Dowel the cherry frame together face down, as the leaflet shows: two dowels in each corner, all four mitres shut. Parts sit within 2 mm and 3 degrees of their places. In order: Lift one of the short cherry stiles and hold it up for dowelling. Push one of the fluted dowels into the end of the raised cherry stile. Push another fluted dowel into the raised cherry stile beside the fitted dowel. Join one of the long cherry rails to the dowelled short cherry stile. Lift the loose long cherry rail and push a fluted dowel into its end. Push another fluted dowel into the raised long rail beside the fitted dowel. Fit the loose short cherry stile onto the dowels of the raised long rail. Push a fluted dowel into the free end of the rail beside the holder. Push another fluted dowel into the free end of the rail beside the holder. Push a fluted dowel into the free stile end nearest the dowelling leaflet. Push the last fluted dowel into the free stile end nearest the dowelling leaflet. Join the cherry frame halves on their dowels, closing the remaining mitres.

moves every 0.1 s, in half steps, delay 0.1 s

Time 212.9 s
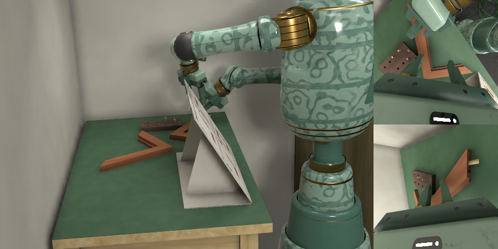C520 R497681797425565510564567538023e609645810 L502660768518597514558501418061e495592689

R465494476543454492500 L500442435498532498500
R458494469553444490500 L500460457498522498500
R454494470559438489500e435452510 L500480478
R453494468561434489500e433448502
R458494469555438490500
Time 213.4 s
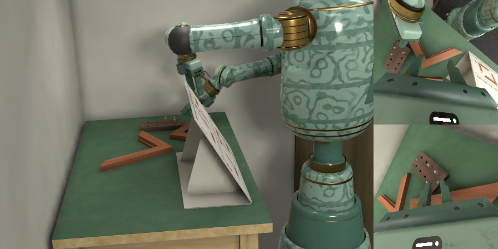C520 R487680791427568506539534586023e597636813 L502651758520597510543501410061e493587681

R463494474548446493500
R474496482534460496500
R484496489522474496500 L502498500
R493496493512488498500
hold
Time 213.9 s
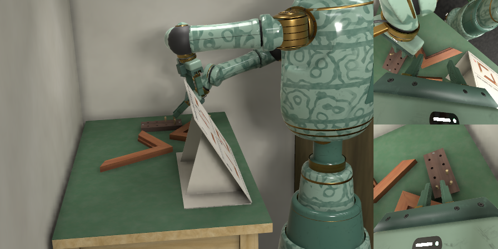C520 R479680785429571502503500600023e584626811 L502651758520597510543500410061e493587681

hold
hold
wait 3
R502512502
R503526504
R502528502
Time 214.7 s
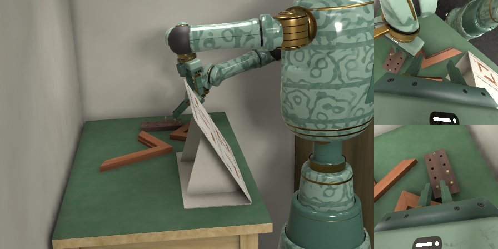C520 R479681786429571502503500600023e584626811 L502651758520597510543500410061e493587681

R502524500
hold
hold
R500498500
R500500500
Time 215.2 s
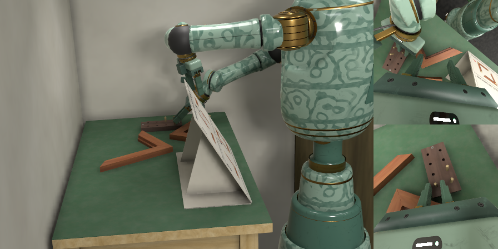C520 R480686786429571502503500600023e584627809 L502651758520597510543500410061e493587681

R500500500500500500478
hold
hold
hold
hold
hold
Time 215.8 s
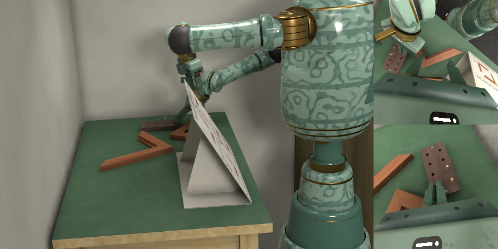C520 R479686786429571502503500600006e584627809 L502651758520597510543500410061e493587681

R502484500
R502472500
R500470500
R502474500498502500500
R509484504490510500500
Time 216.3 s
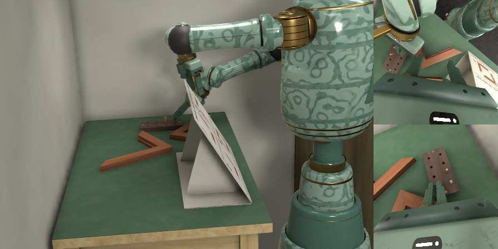C520 R480681786429570502503500600006e584626811 L502651758520597510543500410061e493587681

R520496508478522502500
R533502512465538507500
R544502518455552508500
R551502523445562508500
R555502524439566509500
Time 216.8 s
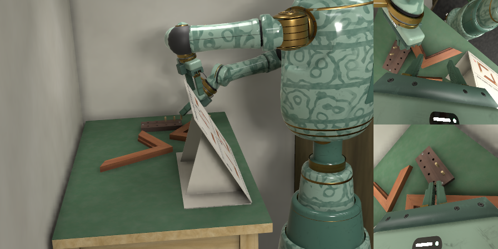C520 R489680790427568505539536585006e596635814 L502651758520597510543500410061e493587681

R555504524441566511500
R551504523445560510500
R540502519455548508500e554542474
R531502514465538507500 L500502502500500500503
R529502511469534508500 L501516518500492500500
